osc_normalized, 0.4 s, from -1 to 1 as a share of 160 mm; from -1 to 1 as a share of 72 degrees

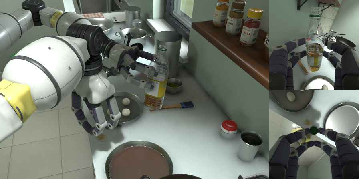R 619 242 1034, 1 0 -100, 86 -50 0, 29, tips 29 -28 234, 29 27 234, -29 9 228, -29 -10 228. L 803 504 1104, 88 -45 -19, -40 -89 23, 64, tips 29 45 233, 29 -45 233, -29 -44 233, -29 46 233. Camera 884 -407 1678, -15 80 -58, 98 19 0

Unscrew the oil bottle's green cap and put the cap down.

[-0.001, 0.008, -0.463, -0.010, 0.004, -0.021, 0.86, 0.000, 0.000, 0.000, 0.000, 0.000, 0.000, 0.000, 0.000, 0.000, 0.000, 0.000, 0.000, 0.059, 0.068, -0.007, -0.026, 0.003, 0.021, 0.51, 0.000, 0.000, 0.000, 0.000, 0.000, 0.000, 0.000, 0.000, 0.000, 0.000, 0.000, 0.000]
